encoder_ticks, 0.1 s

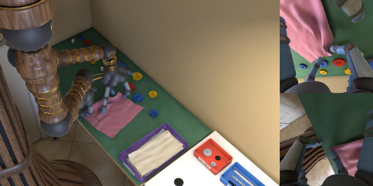R joints -76 0 17 71 14 -66 108, 257 175 806, -14 20 -97, 57 -78 -24, 44, tips 0 -32 179, 145 0 158, 0 32 178, -145 0 159. L joints 58 -14 -45 82 0 -67 -65, 481 184 820, 13 -13 -98, -61 77 -19, 43, tips 0 31 179, 146 0 158, 0 -32 179, -146 0 158. Torso joints 723. Base. Camera 21 -1018 2297, 29 59 -75, 91 -41 3
1181,2050,2243,2854,2208,1297,3273,44,0,-32,179,145,0,158,0,32,178,-145,0,159,2703,1894,1535,2984,2045,1288,1304,43,0,31,179,146,0,158,0,-32,179,-146,0,158,723,0,0,2048

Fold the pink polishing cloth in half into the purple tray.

1182,2050,2244,2851,2211,1300,3269,47,0,-31,179,146,0,158,0,35,180,-146,0,158,2699,1889,1544,2995,2053,1283,1284,43,0,31,179,145,0,158,0,-31,178,-146,0,157,723,0,0,2048
